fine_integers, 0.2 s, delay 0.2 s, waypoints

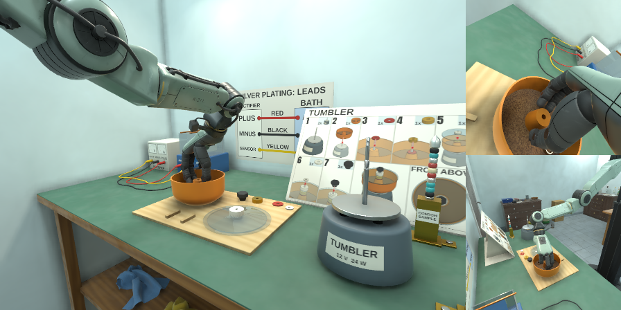R 683 306 66, 0 0 -100, -9 100 0, 43, tips 19 25 149, 31 87 150, 8 87 150, -13 48 80. Camera 334 -336 272, 59 79 -18, 79 -61 -4
68349,30559,6625,1360,-31363,-13,4298,1949,2493,14856,3077,8674,14995,837,8728,14969,-1330,4832,7993

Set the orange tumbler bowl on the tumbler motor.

68361,30562,6708,1464,-31506,20,3258,1949,2993,14856,3077,8174,14995,837,8228,14969,-1330,4753,7981
